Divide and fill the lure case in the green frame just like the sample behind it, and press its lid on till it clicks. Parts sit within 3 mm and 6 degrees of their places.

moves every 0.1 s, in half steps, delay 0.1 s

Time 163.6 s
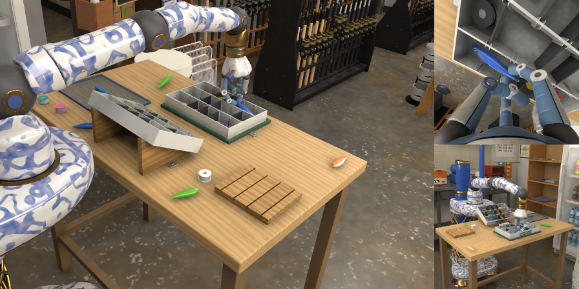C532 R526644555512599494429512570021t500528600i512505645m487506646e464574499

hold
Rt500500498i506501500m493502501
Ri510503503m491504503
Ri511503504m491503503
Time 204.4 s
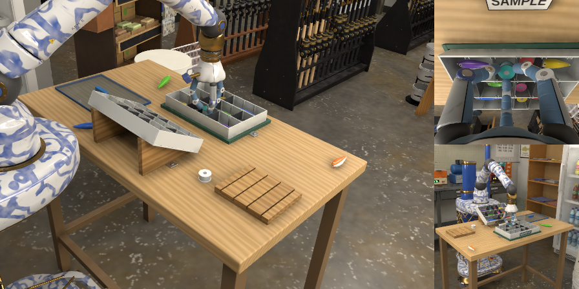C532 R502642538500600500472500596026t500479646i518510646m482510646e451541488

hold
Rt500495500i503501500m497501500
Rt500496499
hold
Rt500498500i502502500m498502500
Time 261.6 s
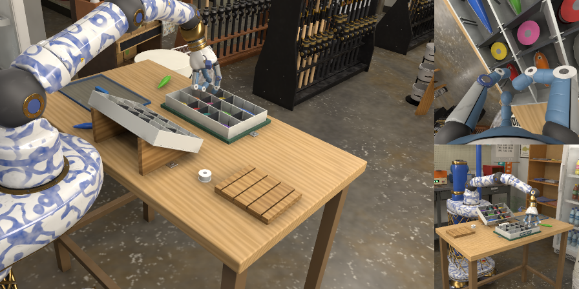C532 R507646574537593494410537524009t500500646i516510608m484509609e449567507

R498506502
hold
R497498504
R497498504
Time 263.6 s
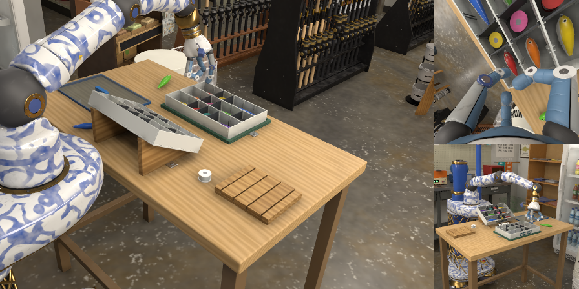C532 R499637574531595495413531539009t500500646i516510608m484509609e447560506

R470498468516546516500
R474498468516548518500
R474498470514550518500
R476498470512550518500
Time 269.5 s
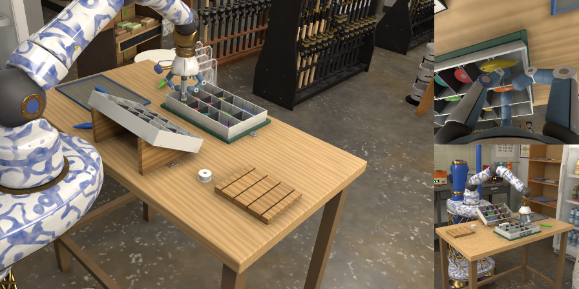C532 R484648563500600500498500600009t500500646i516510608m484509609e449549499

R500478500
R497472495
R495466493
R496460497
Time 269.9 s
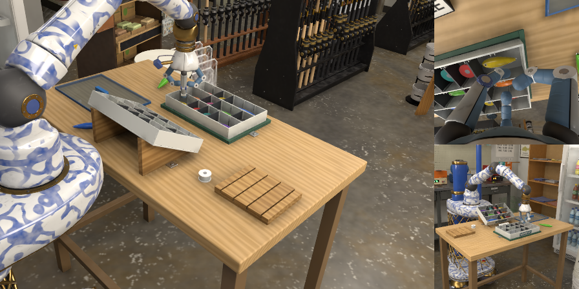C532 R483642562500600500498500600009t500500646i516510608m484509609e448545497

R499458504
R499472504
hold
hold
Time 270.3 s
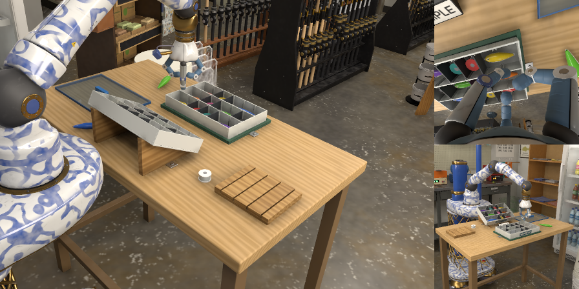C532 R483637563500600500498500600009t500500646i516510608m484509609e447543496

hold
R498524502488500500500
R495548505476502501500
R497552508480500499500
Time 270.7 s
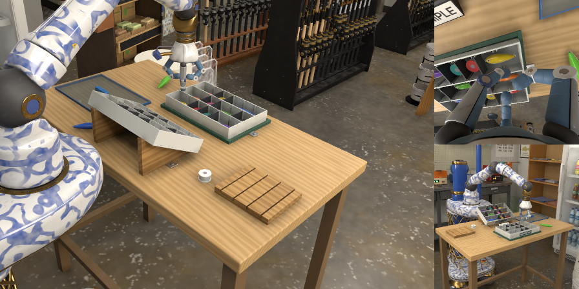C532 R482643563500599489499511599009t500500646i516510608m484509609e447550501

R503536506
R504522503
R502518502
R500512500
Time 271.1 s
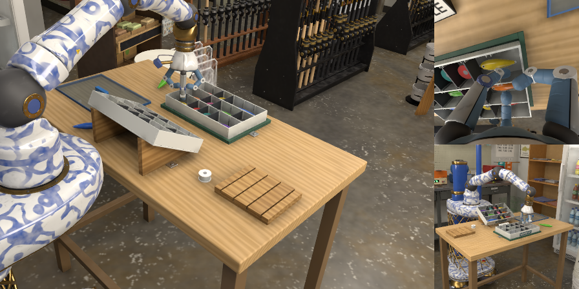C532 R483648564500599488498512599009t500500646i516510608m484509609e448556504

R498506498
R497502495
R495500495
R494498497
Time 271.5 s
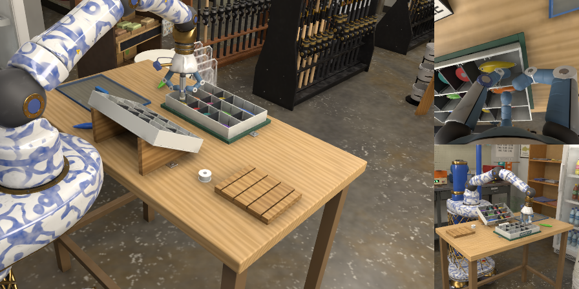C532 R482649563500599488498512599009t500500646i516510608m484509609e447555503

hold
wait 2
R500498500
R502494500
R502486500
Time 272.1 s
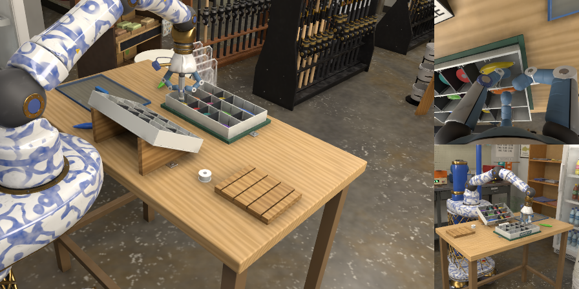C532 R482648563500599488498512599009t500500646i516510608m484509609e447555503

R500478500
R496472497
R495468495
R503460496
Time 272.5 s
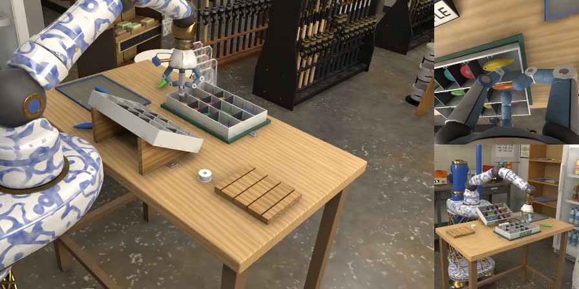C532 R482643563500599488498512599009t500500646i516510608m484509609e446552502

R508458497
R508472499
hold
hold
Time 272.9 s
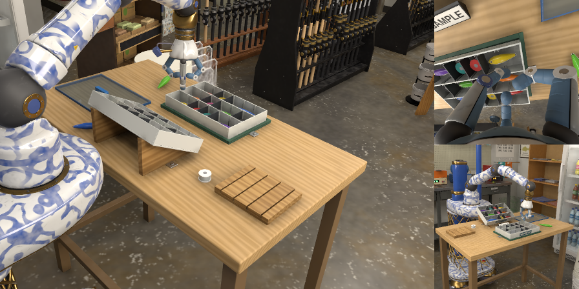C532 R483637563500599488498512599009t500500646i516510608m484509609e447550501

hold
R526500487498496500500
R554500473496490499500
R582504459492482499500
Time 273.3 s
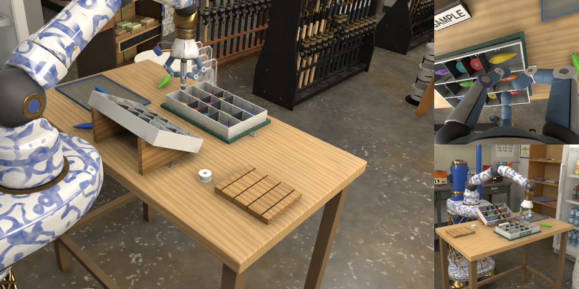C532 R488637560501599487495513599009t500500646i516510608m484509609e449551500

R595508453488474496500
R602512451486472496500
R595516453488476498500
R576526462492484499500
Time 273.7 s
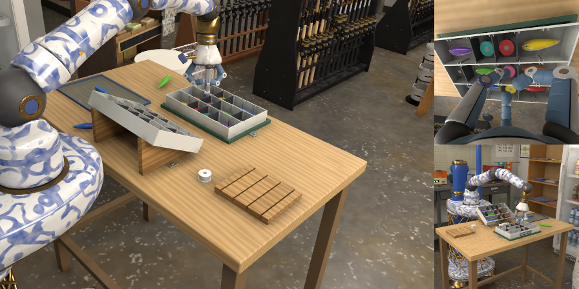C532 R506638551505598480479521595009t500500646i516510608m484509609e458560499

R550532477496492497500
R524530489
R508524497
R502516500
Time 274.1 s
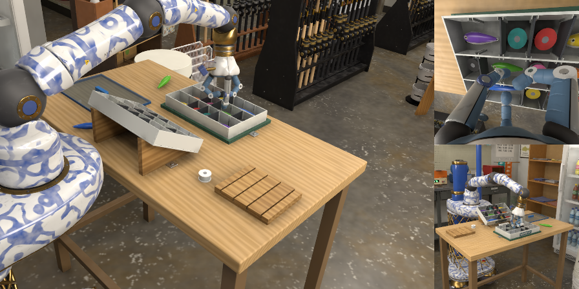C532 R516645546506597477474524594009t500500646i516510608m484509609e462566499

R500510500
R500504500
R502502498
R505500497
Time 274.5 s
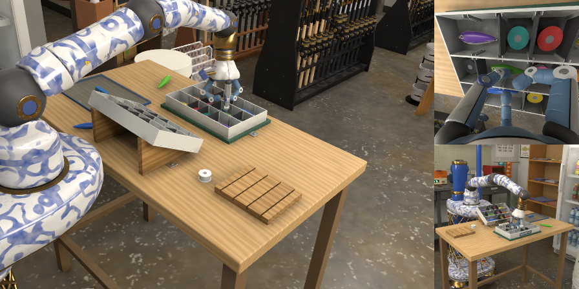C532 R516646546507597477474524594009t500500646i516510608m484509609e462567499

R505500497t500500501
hold
hold
R502496500
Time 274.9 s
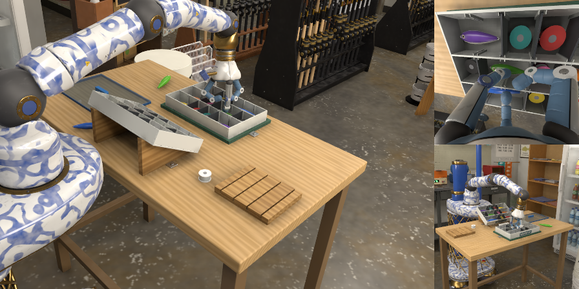C532 R516646546507597477474524594010t500501646i516510608m484509609e462567498

R502490500
R500480500t500499500
R498468498
R501460494
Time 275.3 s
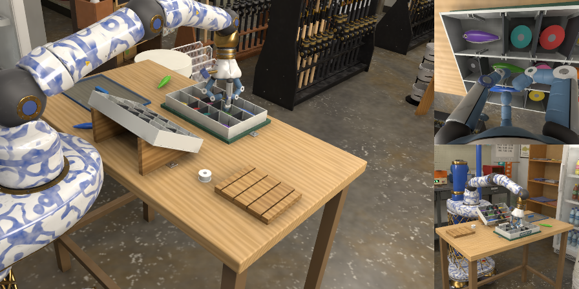C532 R516643546507597477474524594009t500500647i516510608m484509609e462565498

R505458491
R503472492
R501490496
hold
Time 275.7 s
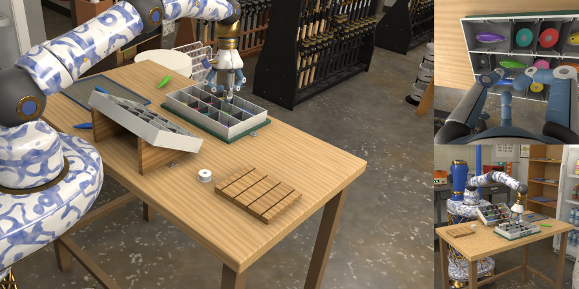C532 R517637544507597478474523594009t500500647i516510608m484509609e462562497

hold
R506508501519498507500
R512518504537498511500
R512526500535500509500
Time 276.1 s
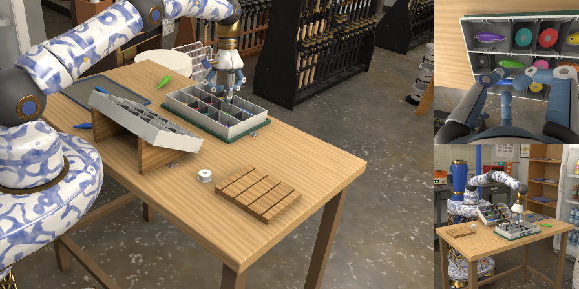C532 R518638545504599486473514595009t500500647i516510608m484509609e464557492

R506532501522502505500
R503528505510500503500
R505518505
R503516505502500500500
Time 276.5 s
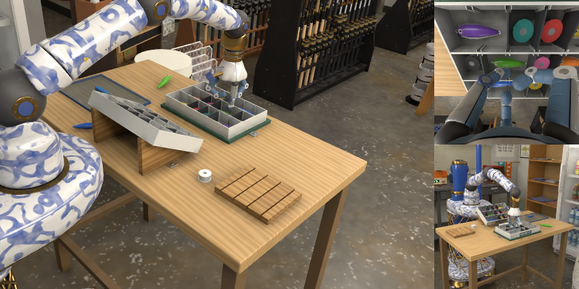C532 R519644546500600500473500596009t500500647i516510608m484509609e467557489

R502516502
R502510500
R500504500
R498502500
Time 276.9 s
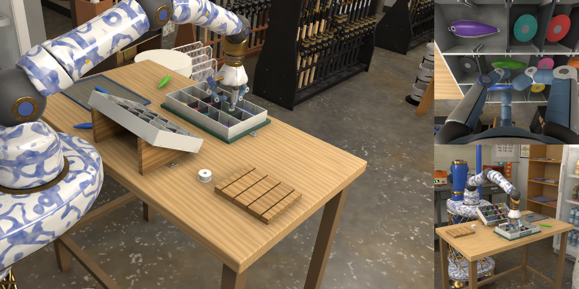C532 R520647546500600500473500596009t500500647i516510608m484509609e467558489

hold
R498500498
hold
R498500498
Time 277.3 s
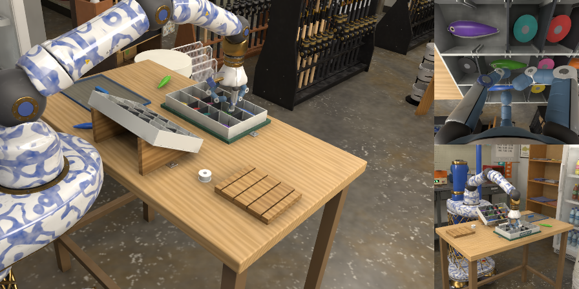C532 R519647546500600500473500596009t500500647i516510608m484509609e467557489

hold
R500498500
R502494500
R502486500
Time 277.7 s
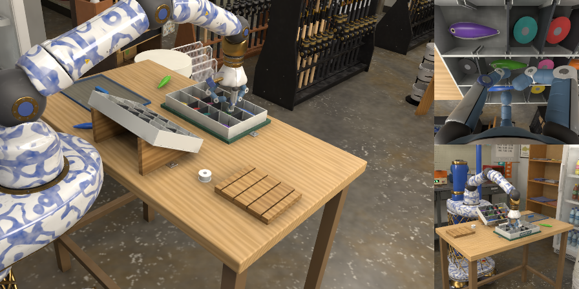C532 R519647546500600500473500596009t500500647i516510608m484509609e467557489

R500480500
R496476497
R495476495
R498468498
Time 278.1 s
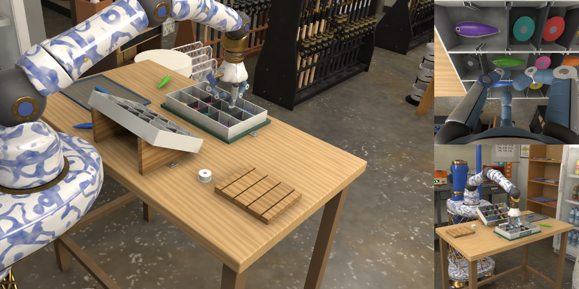C532 R519642545500600500473500596009t500500647i516510608m484509609e466554488

R503460505
R503472505
hold
hold
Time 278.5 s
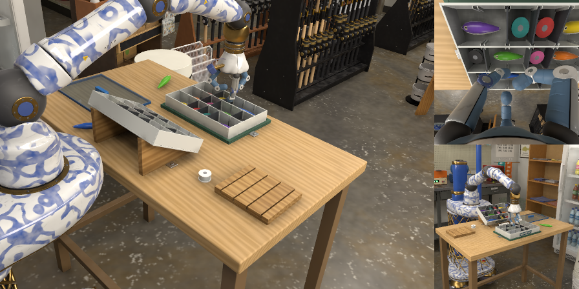C532 R519637546500600500473500596009t500500647i516510608m484509609e466553488

hold
R488510496
R476520495
R480528495
